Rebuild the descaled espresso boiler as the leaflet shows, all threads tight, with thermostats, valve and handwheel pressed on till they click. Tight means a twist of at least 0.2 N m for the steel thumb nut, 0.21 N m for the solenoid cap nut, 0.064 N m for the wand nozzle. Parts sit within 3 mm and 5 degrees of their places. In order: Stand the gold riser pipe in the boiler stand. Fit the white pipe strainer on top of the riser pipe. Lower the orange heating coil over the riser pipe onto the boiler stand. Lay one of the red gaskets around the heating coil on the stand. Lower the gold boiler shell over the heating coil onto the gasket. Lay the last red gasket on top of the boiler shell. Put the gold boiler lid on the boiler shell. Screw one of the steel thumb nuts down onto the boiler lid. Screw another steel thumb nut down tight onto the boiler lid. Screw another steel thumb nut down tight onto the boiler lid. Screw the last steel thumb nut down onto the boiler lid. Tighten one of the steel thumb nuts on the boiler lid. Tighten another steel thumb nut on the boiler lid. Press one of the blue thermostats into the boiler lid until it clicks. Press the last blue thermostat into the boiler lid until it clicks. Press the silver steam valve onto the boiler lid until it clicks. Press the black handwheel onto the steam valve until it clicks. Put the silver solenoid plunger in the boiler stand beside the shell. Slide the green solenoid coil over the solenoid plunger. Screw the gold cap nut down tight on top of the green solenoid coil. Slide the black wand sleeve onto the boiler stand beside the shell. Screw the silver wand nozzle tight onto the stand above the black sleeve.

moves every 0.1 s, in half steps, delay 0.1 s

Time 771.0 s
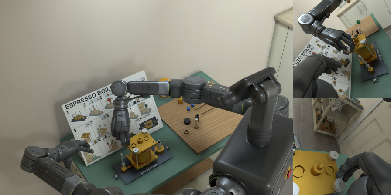C541 R465781503500600496499496400027t515526624i524567625m507567625r490541566l479539559e537732521 L422767464519596521439528426096t515512623i521394624m504394625r487393622l472396602e460733397

R506496501500502500500t500505500i500495500m500496500
R504496500500506500500t501500500i500495500m500495500
R504498500500510500500t502510497i499495498m499495498
R503498502500520500500t504528489i497488495m499488494r500500498l500500498
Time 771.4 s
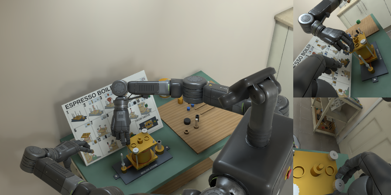C541 R465781503500600496497496400020t514529625i524563626m507563626r490541566l479539559e538732522 L422767464519596521439528426096t515512623i521394624m504394625r487393622l472396602e460733397

R505498503500548500500t506542478i496481492m499482490r500500497
R503496502500566500500t506542477i497480491m499480489l501500497
R504496500499550502500t506541477i497478491m499479489r500500497e550510542
Rr500500497l501501498
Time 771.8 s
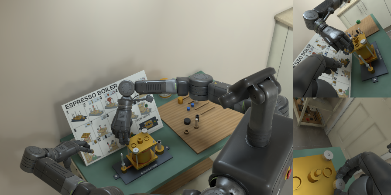C541 R465781503499600497468497405015t513533623i524563625m507563625r490541563l479539557e546735530 L422767464519596521439528426096t515512623i521394624m504394625r487393622l472396602e460733397

Rt509538479i495480491l500500498
Rt509535482i495482493m495481491r500500497l500500498
Rt509532485i495484494m495482492l500500498
Rt509530486i496485494r499501497l500501498
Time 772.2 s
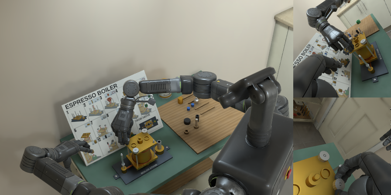C541 R465781503499600497460496409014t512534623i526562625m508563625r491540560l479540555e549735532 L422767464519596521439528426096t515512623i521394624m504394625r487393622l472396602e460733397

Rt509527488i496485494m501486493l500501498
R501496498500502500500t508527489i496485495m501487494l500501498
R503496499500516500500t507526489m501488494r500501499
R503496499500528500500i496486495r500501499l500501499
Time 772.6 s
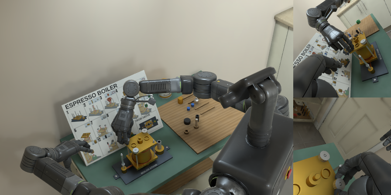C541 R465781503499600496460496409014t514533623i525562625m505561624r490541557l478541552e549735532 L422767464519596521439528426096t515512623i521394624m504394625r487393622l472396602e460733397

R503496499500524500500t506526489m500489494r500501499
Rt506525490r500501499
hold
Rt507527488i497484494m501488494
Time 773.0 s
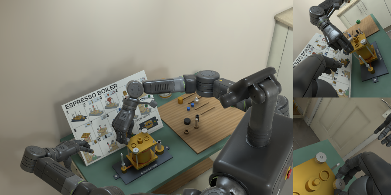C541 R465781503498600497447496415015t514533623i524563625m505561624r490542556l478542551e553736535 L423767464519596521439528426096t515512623i521394624m504394625r487393622l472396602e460733397

Rt507529488m501488494
Rt507530487i497483493m500487494
Rt506530486
R504494498
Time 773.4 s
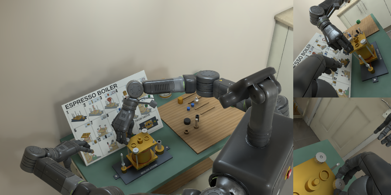C541 R465781503498600497447496415015t515533624i524563625m505561624r490543556l478542551e553736535 L422767464519596521439528426096t515512623i521394624m504394625r487393622l472396602e460733397

Rt506531486i497482493
Rm501486493
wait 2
R504494498500536500500
R505494499500572500500e545486535
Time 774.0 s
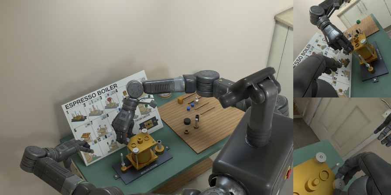C541 R465781503498600497447496415014t514533623i525563625m505561624r490543556l478542551e553736535 L422767464519596521439528426096t515512623i521394624m504394625r487393622l472396602e460733397

R505494499499568502500t507530487i496483493m500487494
R503494499499532502500
R501494498t509528488
hold
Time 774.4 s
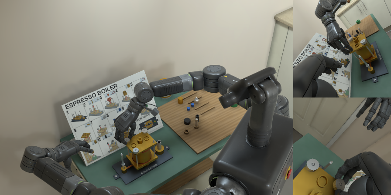C541 R465781503497600497420496441014t512533623i525562625m506562625r490543556l478542551e560734540 L423767464519596521439528426096t515512623i521394624m504394625r487393622l472396602e460733396

hold
R503494499500526500500
R503494499500546500500
R503494499500536500500
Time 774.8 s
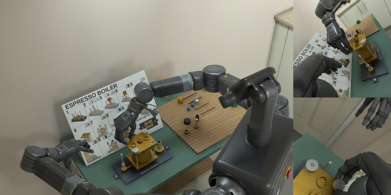C541 R465781503497600498416496446014t513533623i525562625m506562625r490543556l478542551e560733541 L422767464519596521439528426096t515512623i521394624m504394625r487393622l472396602e460733397

R503494499500516500500t509527489i496484494m499487494
hold
hold
hold
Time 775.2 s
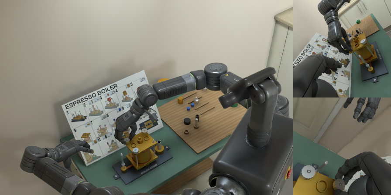C541 R465781503497600498408496460014t513533623i524562625m505562625r490543556l478542551e562732542 L422767464519596521439528426096t515512623i521394624m504394625r487393622l472396602e460733397

R503494499500524500500
R503494499500544500500
R503494499502536501500
hold
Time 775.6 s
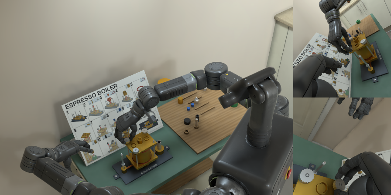C541 R465781503497600499404497474014t514533624i524562625m505561625r490543556l478542551e562732542 L422767464519596521439528426096t515512623i521394624m504394625r487393622l472396602e460733397

R502494501500504500500
hold
hold
hold
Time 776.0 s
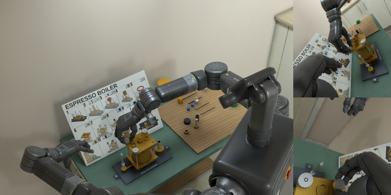C541 R465781503497600499402497481014t514533624i524563625m505561625r490543556l478542551e562732542 L422767464519596521439528426096t515512623i521394624m504394625r487393622l472396602e460733397

hold
R503496499500538500500e493530489
R504496498500576500500e483550477
R503494499502568501500
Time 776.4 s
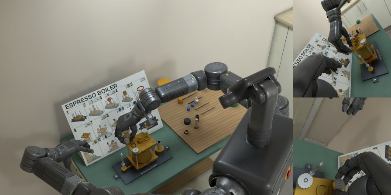C541 R465781503497600499401497489014t515533624i524563625m505561624r490543556l478542551e562733541 L422767464519596521439528426096t515512623i521394624m504394625r487393622l472396602e460733397

R502494501502532501500
Rt508526489
hold
hold
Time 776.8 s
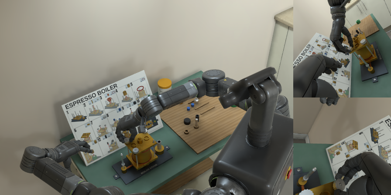C541 R465781502497600501402497519014t514533624i524562625m505562625r490543556l478542551e560738539 L422767464519596521439528426096t515512623i521394624m504394625r487393622l472396602e460733397

R502494501500498500500t505516495i498490497m501492497
R502494501500496500500t501503499i500498499m500499499
R502494501500484500500t500499500i500501500m500501500
R503496502500468500500t500499500i500502500m499501500
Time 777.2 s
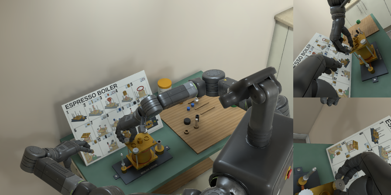C541 R465781503497600501402497518016t514532624i525563625m505562625r490543556l478542551e560738539 L422767464519596521439528426096t515512623i521394624m504394625r487393622l472396602e460733397

R503496502500446500500t500499500i499502500m500502500
R502498501500426500500t499498500i499502500m500503500e509480512
R500498500499418502500t500495500i499504500m501506500r500499502l500499502
R502498501499416502500i499504500m501505500r500499504l501498503
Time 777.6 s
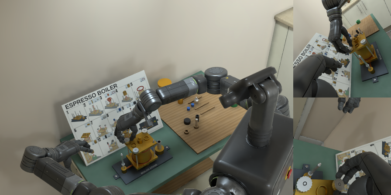C541 R465781503497600500402497482021t514530624i524566625m505565625r490543556l478542551e562736541 L423767464519596521439528426096t515512623i521394624m504394625r487393622l472396602e460733397

R501498498500414500500t501497500i500502500m501502500r500497505l501498505
R501498498500412500500r500499506l500499503
R501498498499414502500i500499500
R501498498499442502500r500501503l500500502
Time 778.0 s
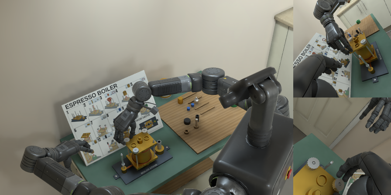C541 R465781503498600498429497430029t514525624i524569625m506569625r490540562l479540556e557736538 L423767464519596521439528426096t515512623i521394624m504394625r487393622l472396602e460733397

R502498497r500500502
R504496500500496500500r500500502
R504496500l500500502
hold
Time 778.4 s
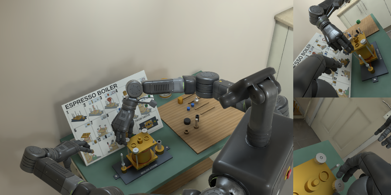C541 R465781503498600497449496414028t514525624i524568625m506568625r490540565l478539557e552737534 L422767464519596521439528426096t515512623i521394624m504394625r487393622l472396602e460733397

hold
Rl501500501
R502502501
hold
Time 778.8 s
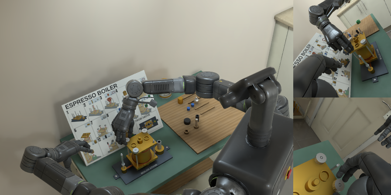C541 R465781503498600497449496414028t514525624i524568625m506568625r490541566l479539559e552737534 L422767464519596521439528426096t515512623i521394624m504394625r487393622l472396602e460733397

hold
hold
R501498498t501504500i500495500m500496500
hold
R501498498500502500500i500495500m500496500
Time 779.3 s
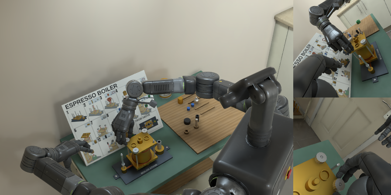C541 R465781503498600497449496414024t515527624i524566625m506566625r490541566l479539559e552737534 L422767464519596521439528426096t515512623i521394624m504394625r487393622l472396602e460733397

R501496498500504500500t500503500i500495500m500496500
R503498499500508500500t500499500i500500499m500496500
R503498499500516500500t500501500i500499500m500501500
R504498500500540500500t502518495i498491497m500494497r500500499l500500499
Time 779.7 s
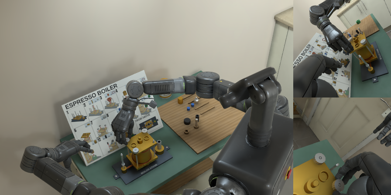C541 R465781503498600497445496416021t515528624i524564625m506562625r490541566l479539559e552737534 L422767464519596521439528426096t515512623i521394624m504394625r487393622l472396602e460733397

R504498500502558501500t504534486i497482494m499486493r500500497l500500497e539490529
R505498499500544500500t506539481i497479492m499482491
R503496499i497479491m499482491r500500497l501500497
R500496500500504500500t508537482i496478491m500481491r500500497l501501498
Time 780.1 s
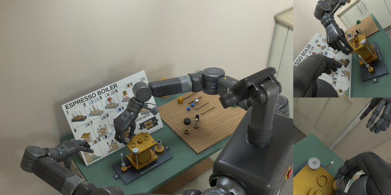C541 R465781503498600498423497436014t513533623i525561625m505561624r490541563l479539557e559736539 L423767464519596521439528426096t515512623i521394624m504394625r487393622l472396602e460733397

Rt508535483m501483492l501501498
Ri494480492m501485493r500500497l500500498
R502496497500508500500t507532485i493482493m500487494l500500498
R505496496500524500500t506528488i494484494m499488495r500501497l500500498
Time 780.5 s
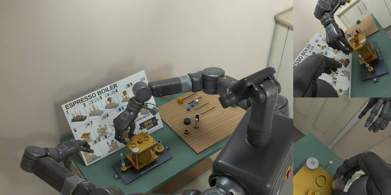C541 R465781503498600498422497437014t514532624i527561625m507560624r490540560l479540554e559736539 L422767464519596521439528426096t515512623i521394624m504394625r487393622l472396602e460733397

R504496498499526502500t506525490i495485494m499490495l500501498
R503496499499516502500t507523492i496486495m499490496r499501498
R501496498t508520493i496487496m499491496r499501498l500501499
Rt509519494i497488496l500501499
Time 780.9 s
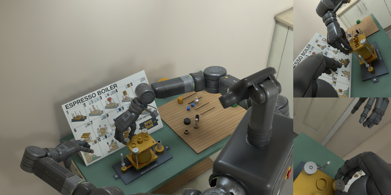C541 R465781503497600498414496448015t511532624i525561625m506561625r490541557l479541552e561735540 L423767464519596521439528426096t515512623i521394624m504394625r487393622l472396602e460733397

Rt510519493r500501499
R502498501500504500500t510520493m500492496r500501499
R503498499500518500500t510521492i497487495m500491496
R503498499500530500500t509524491i496485494m500490495
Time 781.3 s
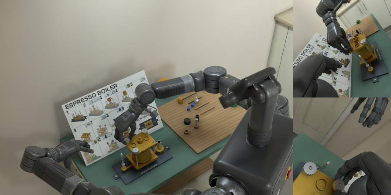C541 R465781503497600498413496450015t513532624i525561626m505561625r490543556l478542551e561735540 L422767464519596521439528426096t515512623i521394624m504394625r487393622l472396602e460733397

R503496499500524500500t510526490m500489495
Ri496485494
Rt511527489m500488494
Ri496484494
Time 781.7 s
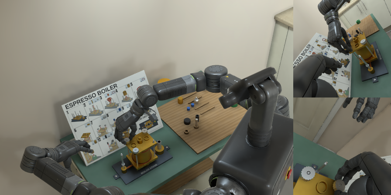C541 R465781503497600498408496461014t512532624i524561625m505561625r490543556l478542551e562735541 L422767464519596521439528426096t515512623i521394624m504394625r487393622l472396602e460733397

hold
R502498501500514500500
R502498501501538498500
R502496501502542501500t511526489m500489495
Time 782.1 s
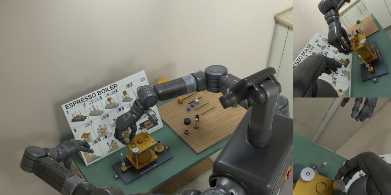C541 R465781503497600498406496467015t513532624i524561626m505561624r490543556l478542551e562735541 L423767464519596521439528426096t515512623i521394624m504394625r487393622l472396602e460733397

R502496501502526501500
hold
hold
R502498501500524500500
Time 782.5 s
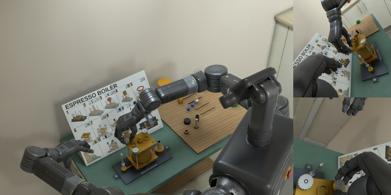C541 R465781502497600499402496482015t513532623i524561626m505561625r490543556l478542551e562734541 L422767464519596521439528426096t515512623i521394624m504394625r487393622l472396602e460733397

R502498501500546500500t511525490e490498494
R502496501500538500500
hold
hold
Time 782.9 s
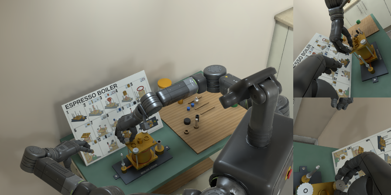C541 R465781502496600500400496503015t513532624i524561625m505562625r490543556l478542551e561734540 L422767464519596521439528426096t515512623i521394624m504394625r487393622l472396602e460733397

hold
R502498501500526500500
R502498501500546500500
R503496502500538500500t512525490
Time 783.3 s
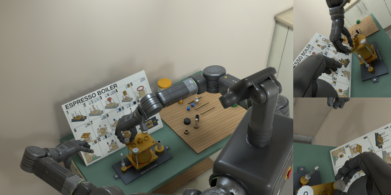C541 R465781502496600500401496513015t513532624i524561625m505562625r490543556l478542551e560734540 L423767464519596521439528426096t515512623i521394624m504394625r487393622l472396602e460733397

hold
R502498504
hold
hold
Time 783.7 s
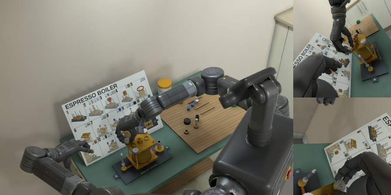C541 R465781502496600500403496524015t513532624i524560625m505562625r490543556l478542551e558735539 L422767464519596521439528426096t515512623i521394624m504394625r487393622l472396602e460733397

Rt507513496i498492497m500494497
R502498504500498500500t500499500i500499500m500499500
R502498504500486500500i500501500m500501500
R502498504500470500500t501499500i500502500m500502500e512486511
R503498502500446500500t501499500i499502500m500503500
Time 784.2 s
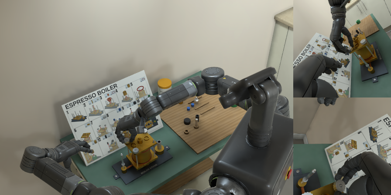C541 R465781502496600500402496520018t512529624i525562626m505563625r490543556l478542551e559735539 L422767464519596521439528426096t515512623i521394624m504394625r487393622l472396602e460733397

R503498502500428500500t500498500i499502500m500503500e515478513
R503498502500420500500t500496500i499506499m500504500r500500503l500498502
R502498501500420500500t501497500i499506499r500499504l501498503
R500498500499418502500m501502500r500498507l501498506
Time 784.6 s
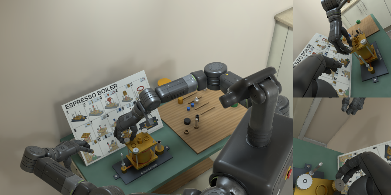C541 R465781503497600500403497476024t513527624i524566626m505566625r490543556l478541551e562731542 L422767464519596521439528426096t515512623i521394624m504394625r487393622l472396602e460733397

R498496499497420501500i500501500
R498498499500416500500t501500500i501499500r500500503
R499496497500406500500r500500502l500500502e434528446
R502496497499420502500i500499500r500500502l500500502
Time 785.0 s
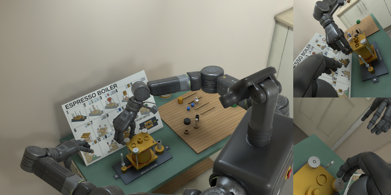C541 R465781503498600498432497427029t514526624i523570625m506568625r490541563l479539557e556734538 L423767464519596521439528426096t515512623i521394624m504394625r487393622l472396602e460733397

R503500495499456502500
R503496499r500500502l500500501
R503496502500498500500r500499501
hold
